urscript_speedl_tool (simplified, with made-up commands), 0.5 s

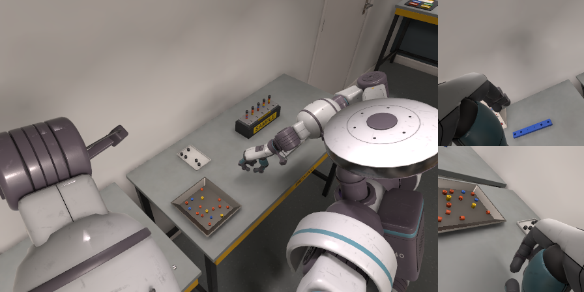R 129 1067 932, -9 100 4, -97 -9 23, 3, tips 24 41 133, 27 75 135, 9 54 93. L -281 456 304, 0 100 0, 83 0 -56, 119, tips 21 14 152, 30 -130 154, 6 -130 154. Base. Camera 1130, -1 70 72, 100 2 0

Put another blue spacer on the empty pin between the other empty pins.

right: speedl(in_tool([0.189, 0.106, 0.030, -0.01, 0.07, -0.68]), a=5)
right: rq_move(248)
right: set_thumb([0.000, 0.000, 0.000])
right: set_index([0.000, 0.000, 0.000])
right: set_middle([0.000, 0.000, 0.000])
left: speedl(in_tool([0.000, 0.000, 0.000, 0.00, 0.00, 0.00]), a=5)
left: rq_move(0)
left: set_thumb([0.000, 0.000, 0.000])
left: set_index([0.000, 0.000, 0.000])
left: set_middle([0.000, 0.000, 0.000])
set_base([0.000, 0.000, 0.000])
